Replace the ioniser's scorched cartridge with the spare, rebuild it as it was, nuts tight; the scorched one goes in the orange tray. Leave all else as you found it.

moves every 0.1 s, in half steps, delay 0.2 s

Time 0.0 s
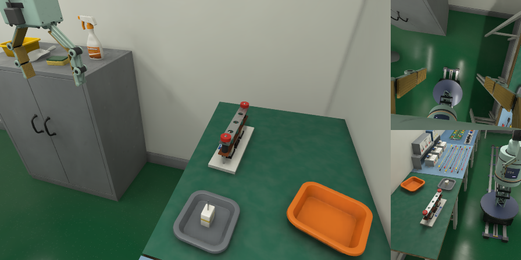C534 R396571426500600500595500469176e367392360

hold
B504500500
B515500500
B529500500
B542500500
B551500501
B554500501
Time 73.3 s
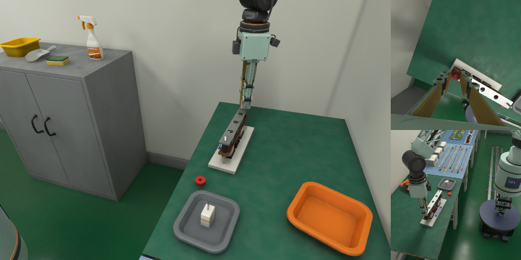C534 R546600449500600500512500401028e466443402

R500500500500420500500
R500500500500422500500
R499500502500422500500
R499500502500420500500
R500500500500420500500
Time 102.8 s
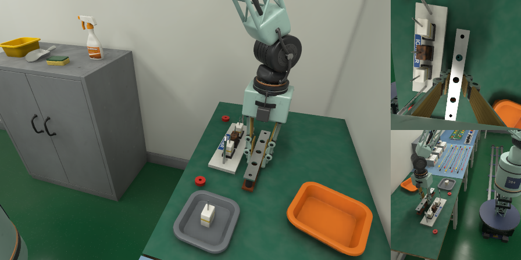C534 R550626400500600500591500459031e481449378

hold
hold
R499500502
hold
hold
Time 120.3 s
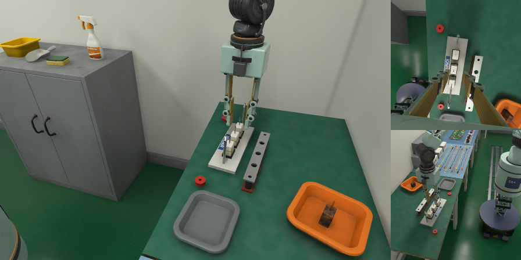C534 R538602419500600500591500459046e463432386

R548540427
R544548432
R533542449
R522530468
R510514487
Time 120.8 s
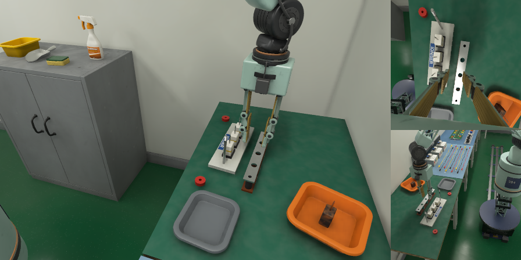C534 R549610402499600501591502459046e474439377

hold
hold
hold
R500514500
R500530500
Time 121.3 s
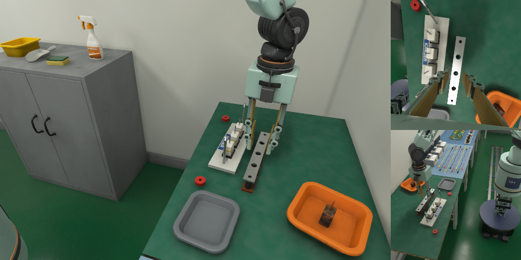C534 R551612401500600500591500459046e475440376

R500548500
R500554500
R500548500
R500534500
R500524500
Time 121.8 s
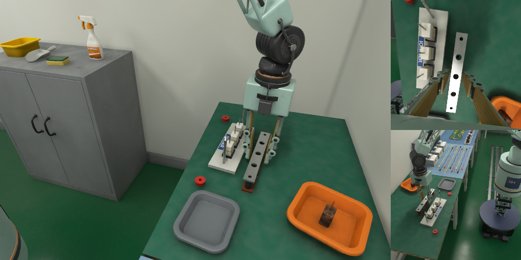C534 R551624401499600500591501459046e480448378

R500518500
R500508500
R500502500
hold
R500500500500500500460
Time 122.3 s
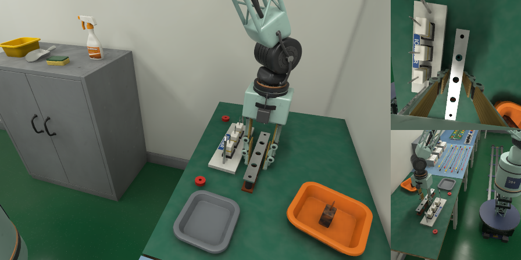C534 R551628401500600500591500459046e482450378

R500500500500500500460
R500500500500500500460
hold
R500500500500500500466
hold
hold
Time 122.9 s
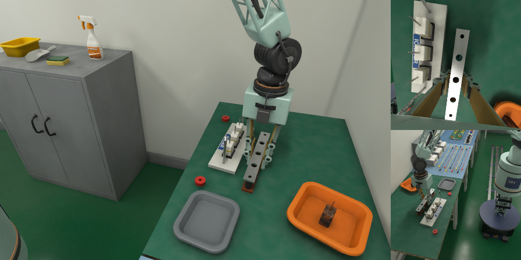C534 R550628401500600500591500459031e482450378

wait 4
R500488500
R500474500
R499454502
R498440504
R492426509
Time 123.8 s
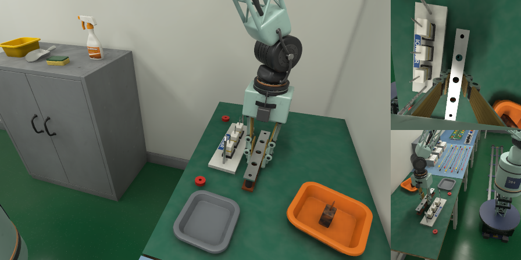C534 R550624401500600500591500459031e479447378

R488418519
R479420530
R475426539
R465438550
R460450559
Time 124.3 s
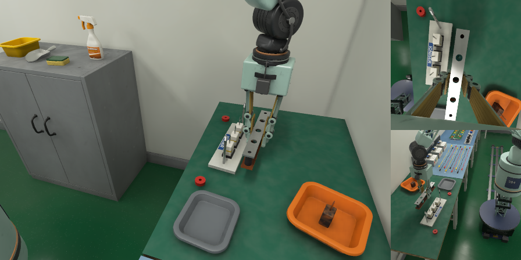C534 R547604406500600500591500459031e468433379

R460468559
R466482555
R473492543
R481498529
R489504515
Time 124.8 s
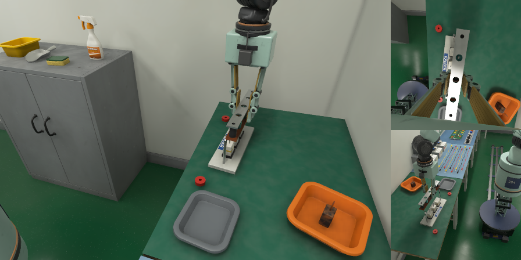C534 R537594421500600499591499459031e459428386

R495506507
hold
R500500500
hold
hold
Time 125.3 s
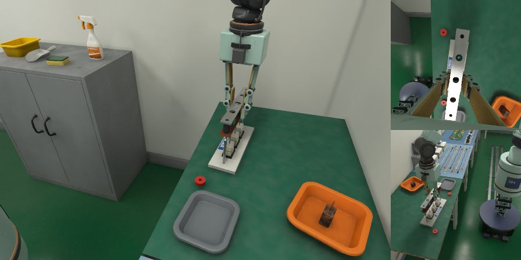C534 R535595424500600500591500459031e459428387

R500502500
R500506500
R500508500
R500508500
R500506500501500498500
R500506500
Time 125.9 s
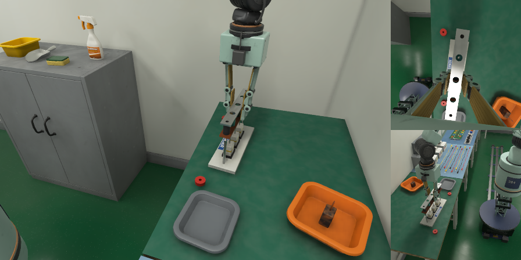C534 R535597424499600500591500459031e460429388

hold
hold
hold
hold
R500504500
